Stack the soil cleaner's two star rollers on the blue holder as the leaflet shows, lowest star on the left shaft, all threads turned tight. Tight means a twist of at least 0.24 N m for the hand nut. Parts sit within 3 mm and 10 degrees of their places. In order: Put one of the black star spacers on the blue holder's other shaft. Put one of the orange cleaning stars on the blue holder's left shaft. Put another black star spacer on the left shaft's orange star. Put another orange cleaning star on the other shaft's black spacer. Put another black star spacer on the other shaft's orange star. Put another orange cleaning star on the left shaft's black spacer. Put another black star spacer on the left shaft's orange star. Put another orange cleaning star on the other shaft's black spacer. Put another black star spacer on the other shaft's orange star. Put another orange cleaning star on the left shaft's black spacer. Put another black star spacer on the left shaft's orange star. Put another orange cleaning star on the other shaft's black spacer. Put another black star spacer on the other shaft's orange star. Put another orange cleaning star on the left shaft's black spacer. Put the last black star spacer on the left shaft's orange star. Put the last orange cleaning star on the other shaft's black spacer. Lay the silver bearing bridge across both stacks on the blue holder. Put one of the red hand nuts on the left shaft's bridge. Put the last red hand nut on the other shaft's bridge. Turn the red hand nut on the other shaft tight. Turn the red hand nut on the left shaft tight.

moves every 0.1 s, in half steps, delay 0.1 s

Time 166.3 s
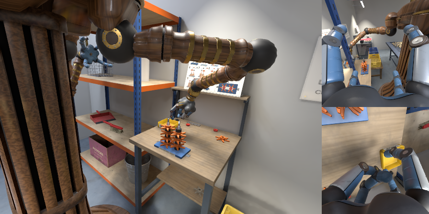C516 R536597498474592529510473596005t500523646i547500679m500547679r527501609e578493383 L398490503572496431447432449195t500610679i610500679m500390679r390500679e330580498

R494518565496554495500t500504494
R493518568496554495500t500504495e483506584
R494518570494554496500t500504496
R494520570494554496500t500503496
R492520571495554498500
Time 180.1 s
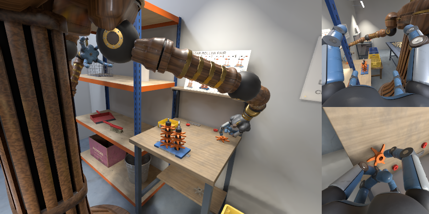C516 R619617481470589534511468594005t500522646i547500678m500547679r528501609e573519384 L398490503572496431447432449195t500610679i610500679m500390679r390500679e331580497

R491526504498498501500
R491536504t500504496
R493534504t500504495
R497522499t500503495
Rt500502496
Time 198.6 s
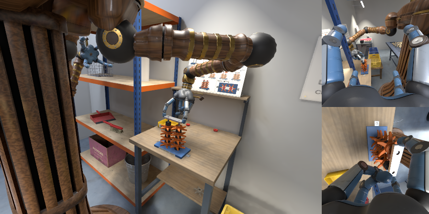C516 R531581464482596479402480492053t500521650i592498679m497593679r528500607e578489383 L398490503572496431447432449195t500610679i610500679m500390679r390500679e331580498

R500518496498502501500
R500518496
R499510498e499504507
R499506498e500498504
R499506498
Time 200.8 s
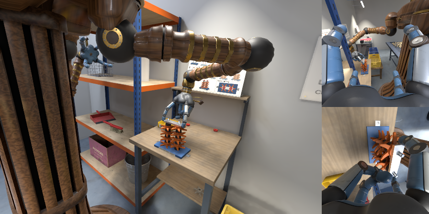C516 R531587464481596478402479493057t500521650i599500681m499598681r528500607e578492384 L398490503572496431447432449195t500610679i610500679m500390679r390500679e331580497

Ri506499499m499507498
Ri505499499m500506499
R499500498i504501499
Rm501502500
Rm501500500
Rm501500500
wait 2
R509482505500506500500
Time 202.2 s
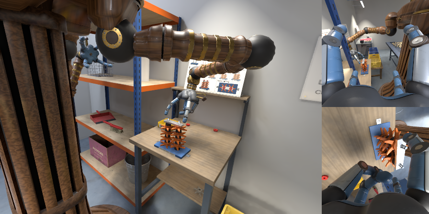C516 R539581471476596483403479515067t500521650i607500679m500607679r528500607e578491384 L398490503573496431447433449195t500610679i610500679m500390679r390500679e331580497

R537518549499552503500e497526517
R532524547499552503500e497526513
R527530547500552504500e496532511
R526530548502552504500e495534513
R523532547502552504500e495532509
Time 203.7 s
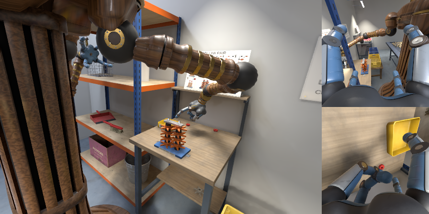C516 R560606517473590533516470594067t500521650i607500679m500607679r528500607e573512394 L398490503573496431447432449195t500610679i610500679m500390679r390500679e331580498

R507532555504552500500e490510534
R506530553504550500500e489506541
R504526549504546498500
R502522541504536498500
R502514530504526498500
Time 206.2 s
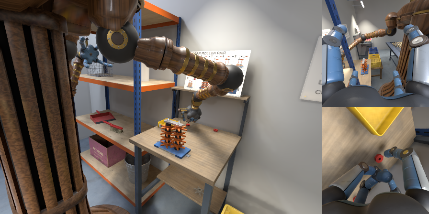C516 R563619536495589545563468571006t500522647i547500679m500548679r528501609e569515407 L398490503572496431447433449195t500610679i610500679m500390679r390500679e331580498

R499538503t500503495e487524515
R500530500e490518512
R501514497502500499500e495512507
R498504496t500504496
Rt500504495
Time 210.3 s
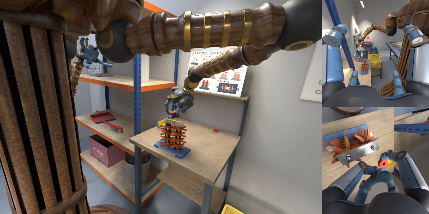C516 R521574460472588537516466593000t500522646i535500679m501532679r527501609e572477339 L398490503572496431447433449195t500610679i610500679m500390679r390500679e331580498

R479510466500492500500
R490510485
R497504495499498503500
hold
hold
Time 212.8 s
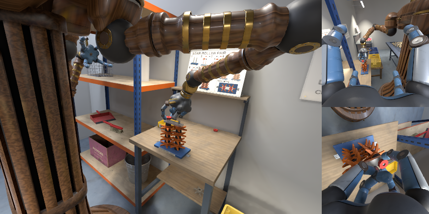C516 R518580453469589534512469594000t500522645i538500678m501537677r528501608e572481338 L398490503572496431447432449195t500610679i610500679m500390679r390500679e331580498

Rt500504496m500507501
Rt500504497i504500501m499507502
Rt500504495i503500500
Rt500503496m499503501
Rt500502496m499502500
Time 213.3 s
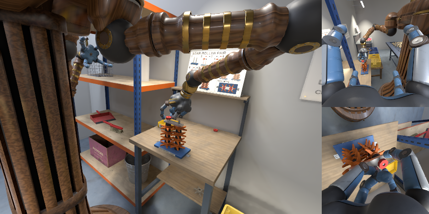C516 R518580454469589534512469594003t500523646i546500679m500546679r527501609e572481338 L398490503572496431447432449195t500610679i610500679m500390679r390500679e331580498

Ri501500500
Rt500503496
Rt500503495
R500496500t500504495
R509480505500504500500
R522464514500508500500t500504496e499476498
R546470526500514500500t500504495e501478506
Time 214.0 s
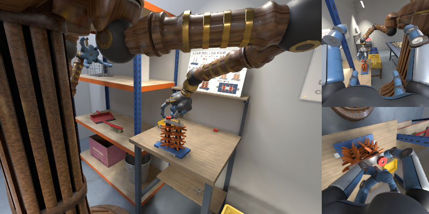C516 R521576455470589535515469594004t500523646i547500679m500547679r527501609e572478337 L398490503572496431447432449195t500610679i610500679m500390679r390500679e331580498

R569486540500522500500t500502496e504492513
R579508548500524500500e509512518
R580524550502524499500e511520526
R579532548502524499500t500503495e511528530
R578534546502526499500t500504494e511528530
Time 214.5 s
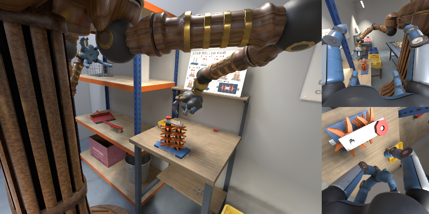C516 R542579468478589540535469589005t500522646i547500679m500547679r528501609e574481343 L398490503573496431447432449195t500610679i610500679m500390679r390500679e331580498

R576540545501524497500t500504495e511534535
R576542545501524497500t500504496e510532539
R574542546501524497500t500503497e511530541
R576540545501524497500t500504495e509530545
R576542545501524497500t500503496e508532547
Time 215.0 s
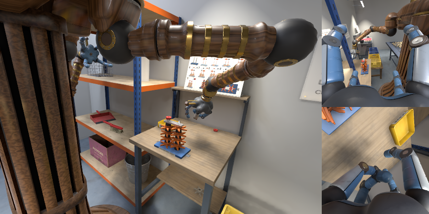C516 R564591482487589544553469579004t500523646i547500679m500547679r527501609e576489354 L398490503573496431447432448195t500610679i610500679m500390679r390500679e330580498

R574542546501524497500
R575540548501524497500
R575542548501524497500t500503495e503538556
R575542548501524497500e501534557
R574542546500524496500e500536563
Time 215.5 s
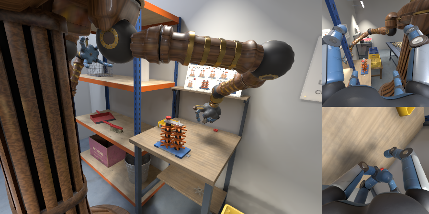C516 R583601494496589545568469567004t500523646i547500679m500547679r528501609e577498364 L398490503573496431447432449195t500610679i610500679m500390679r390500679e331580498

R574542546500524496500t500504496e497536562
R575540548501524497500t500504496e494536565
R571540545501522497500t500504495e492536571
R565536542501520497500t500502496e490530565
R550528533501518497500t500502496e490528556
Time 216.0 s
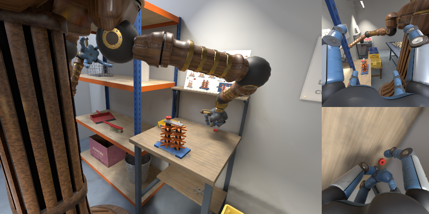C516 R606614509507589545581469550004t500523646i547500679m500547679r527501609e576509384 L398490503573496431447432449195t500610679i610500679m500390679r390500679e331580498

R537520524501514497500t500503496e491522545
R519510511t500503495e494516529
hold
hold
Rt500504496
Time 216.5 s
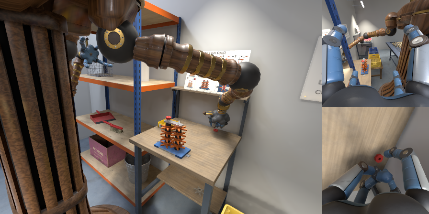C516 R611617512510589544584468545005t500522646i547500679m500547679r528501608e574511389 L398490503572496431447432449195t500610679i610500679m500390679r390500679e331580498

R500502500t500504497
R502520504499502498500t500504495
R502536508t500503496
R500540504t500502496
R500530500
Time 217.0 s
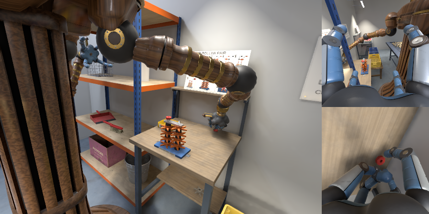C516 R611623514511589544584468544004t500523646i547500679m500547679r527501609e573516393 L398490503573496431447432449195t500610679i610500679m500390679r390500679e331580498

R499516498t500503495
Rt500504494
Rt500504495
Rt500504496
Rt500503496
Rt500504495
Rt500503496
R499496498t500503496
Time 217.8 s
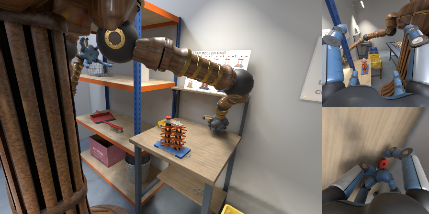C516 R612625514512589544584467544004t500523646i547500679m500547679r527501609e572518393 L398490503572496431447432449195t500610679i610500679m500390679r390500679e331580497

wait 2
Rt500503495
hold
Rt500504496i496500501m500496501
Rt500504496
Rt500504495i496500501m500496501
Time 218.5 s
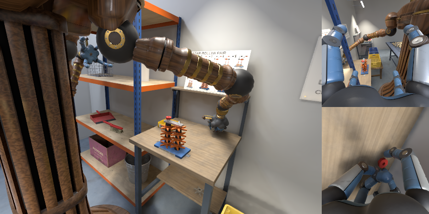C516 R612625514512589544584467544002t500523646i544500680m500544680r527501609e572518393 L398490503572496431447432449195t500610679i610500679m500390679r390500679e331580498

Rt500503496i495500500m500495501
Rt500502496i494500500m500495500
Ri494500499m500494499
Rt500503495i494500499m500493499
Rt500504494i494500499m500493499
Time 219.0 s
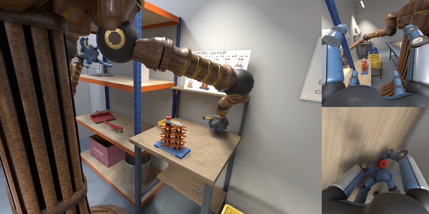C516 R612625514512589544584467544000t500522646i537500680m500537680r527501609e572518393 L398490503572496431447432449195t500610679i610500679m500390679r390500679e331580498

Rt500504495
Rt500504496i496500499m500496499
Rt500503496i495500499m501495498
Ri494500498m502495498
Ri493501498m503494498
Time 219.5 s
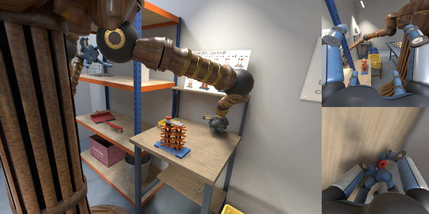C516 R612625514512589544584467544000t500523646i533499679m499532679r527501609e572518393 L398490503572496431447432449195t500610679i610500679m500390679r390500679e331580497

R496490495t500503496i493502498m504495498
R492476493500498500500t500503495i494504498m505495498e505480493
R480462481500492500500
R461458461500486500500
R444454445500480500500e514468433
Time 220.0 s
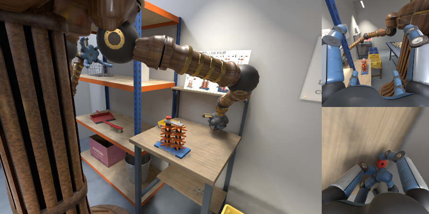C516 R607619509510589544581467548000t500522646i531498679m499532679r528501608e575512386 L398490504572495431447432449195t500610679i610500679m500390679r390500679e331580498

R433452437500476500500e512466429
R432450435501474502500e509464427
R430450434499474503500e505464428
R430450434499474503500e501468435
R429450437499474503500e499466438
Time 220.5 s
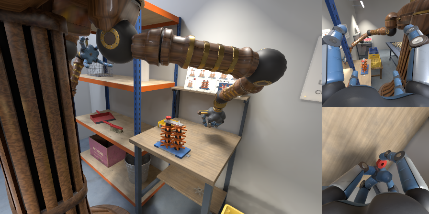C516 R588605492500589546568466565000t500523645i531498679m499532679r527501609e577500364 L398490503572496431447432449195t500610679i610500679m500390679r390500679e331580498

R429450437498474501500e496464437
R428450435498474501500e493468441
R428448435499472503500e491466440
R428450435499472503500e489468445
R429450437499474503500e488468444
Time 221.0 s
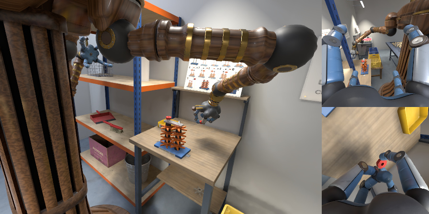C516 R569592474489589544550467580000t500522646i531498679m499532679r528501608e575489346 L398490503572496431447433449195t500610679i610500679m500390679r390500679e331580498

R430450439499474503500e485468447 Le501498502
R429450437498474501500e483468452
R426452436498474501500e481472447
R425452439499472503500e480474450
R426456436499472503500e478474451
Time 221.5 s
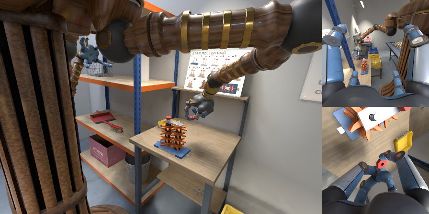C516 R551580458480589540532467589000t500523645i531498679m499532679r527501609e571481334 L398490503572496431447432449195t500610679i610500679m500390679r390500679e331580498

R428464440499474503500e479478457
R432476444499476503500e481484462
R444492454501480502500
R462506468500486500500
R478510482498492501500
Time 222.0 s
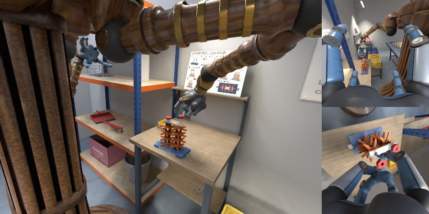C516 R533574443472589535512467594000t500522646i531498679m499532679r527501608e564476321 L398490503572496431447433449195t500610679i610500679m500390679r390500679e331580498

R490504494
hold
hold
hold
R500504500498500505500
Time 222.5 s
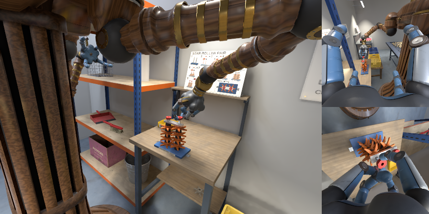C516 R532575442471589534510468594000t500523645i531498679m499532679r527501609e564477321 L398490503572496431447432449195t500610679i610500679m500390679r390500679e331580498

R499508503497500508500
R499508503
R499508498498500501500
R498506496
R499504498
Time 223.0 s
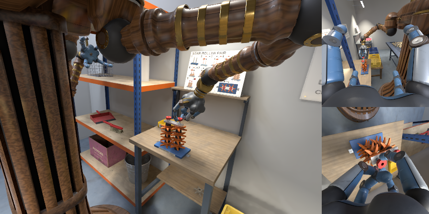C516 R532577443468589532511470595000t500523645i531498679m500532679r527501609e565479322 L398490503572496431447432449195t500610679i610500679m500390679r390500679e331580498

R499502498
hold
R497500499
hold
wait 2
R499506498
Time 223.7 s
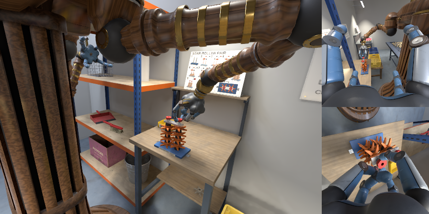C516 R532578443468589532511470595000t500522646i531498679m500532679r528501608e566480322 L398490503572496431447432449195t500610679i610500679m500390679r390500679e331580498

R499514498
Re504500507
hold
R497500499
hold
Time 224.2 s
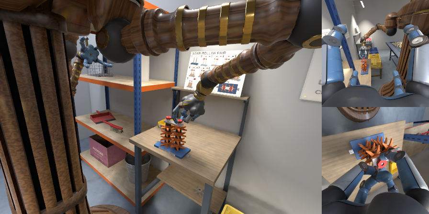C516 R532580443468589532511470595000t500523645i532498679m500532679r528501609e566480323 L398490503572496431447432449195t500610679i610500679m500390679r390500679e331580498

Rt500503495i504500500m500504500
hold
Rt500504496i504500500m500504500
Rt500504496i504500499m500504499
Rt500504496i504501499m500504499
Ri505501499m500505499
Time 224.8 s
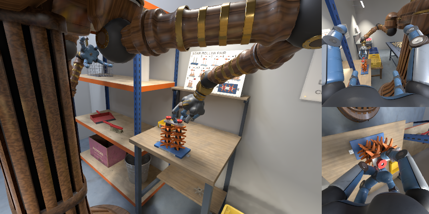C516 R532580443468589532511470595000t500523646i537498678m500538678r527501609e566480323 L398490503573496431447432449195t500610679i610500679m500390679r390500679e331580498

Ri506502500m500506500
Rt500502496i507501501m500507501
Ri507501501m500506501
Rt500503495
Rt500504494
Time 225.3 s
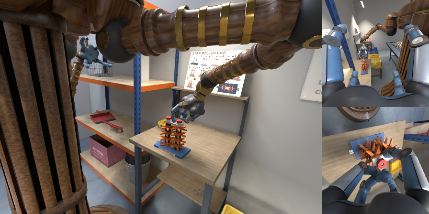C516 R532580443468589532511470595003t500522646i546500679m500546678r528501609e566480323 L398490503573496431447432449195t500610679i610500679m500390679r390500679e331580498

Rt500504495
Rt500504496
R499496498t500503498
R498482501498494496500
R496470502495488494500t500503495
R492472506490478489500
R489480510487466482500
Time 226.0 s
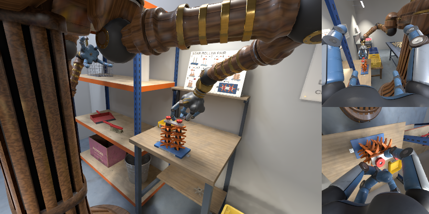C516 R532576443469591528504472596004t500523646i547500679m500547678r527501609e568475328 L398490503572496431447433449195t500610679i610500679m500390679r390500679e331580498

R490482512485460478500t500503496e527446591
R489482510484460477500t500503497e522442594
R488482508488460475500t500503497e514448591
R487482509489460474500t500503497e510452584
R488482508492464475500e505456578
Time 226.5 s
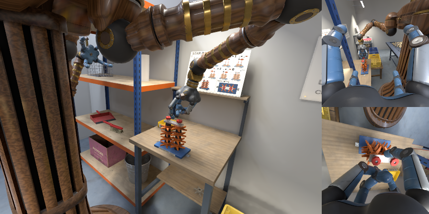C516 R530572445481598508468486594005t500522647i547500679m500547678r528501609e572463347 L398490503572496431447432449195t500610679i610500679m500390679r390500679e331580498

R490484507494466478500e500462569
R491488504496472482500t500503495e500476554
R494492501497480486500e503498530
R497494499t500503495e504508512
R499498498499498498500t500503496
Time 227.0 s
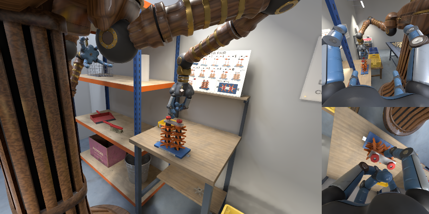C516 R528568447499600500441500581004t500523646i547500679m500547678r527501609e573455362 L398490503572496431447432449195t500610679i610500679m500390679r390500679e331580498

hold
Rt500503497
Rt500503497
hold
R498500496500480500500t500468524i484500500m500485500r456499563
